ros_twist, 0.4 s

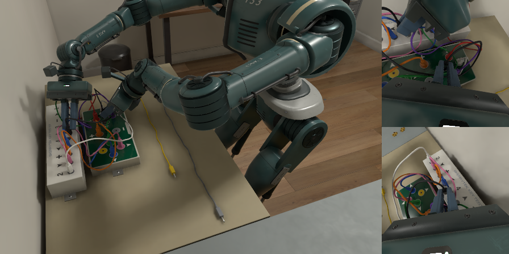R 623 -6 92, 24 66 -71, 94 -35 0, 10. L 517 -59 72, 61 -35 -71, -50 -87 0, 10. Base. Camera 540 736 634, -27 -72 -64, -94 35 -1

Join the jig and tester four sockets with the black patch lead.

right_twist: {linear: {x: 0.019, y: -0.004, z: 0.000}, angular: {x: 0.00, y: 0.00, z: 0.00}}
right_gripper: {position: 0.000}
left_twist: {linear: {x: 0.000, y: 0.000, z: -0.002}, angular: {x: 0.00, y: 0.00, z: 0.00}}
left_gripper: {position: 0.000}
cmd_vel: {linear: {x: 0.000, y: 0.000}, angular: {z: 0.000}}
